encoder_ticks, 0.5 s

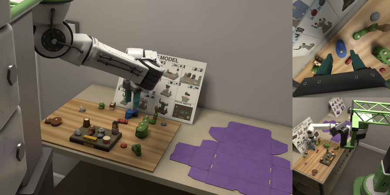R joints 66 62 -85 68 -118 85 57, 823 -237 927, -1 0 -100, -81 -58 1, 55. Torso joints 572. Base. Camera -626 -253 1651, 90 -3 -43, 0 -100 7
2794,2756,1079,2826,710,3010,2701,55,572,0,0,2048

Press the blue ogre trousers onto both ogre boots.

2793,2749,1074,2817,702,2996,2696,55,572,0,0,2048
